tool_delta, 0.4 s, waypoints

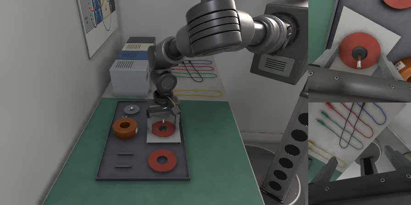R 277 291 1166, 0 100 0, 69 0 73, 110. L 21 535 622, 0 100 0, -98 0 -19, 91. Base. Camera 565, -1 56 83, 100 3 0

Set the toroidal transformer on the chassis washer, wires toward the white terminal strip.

R500501500 L500500500500500499513
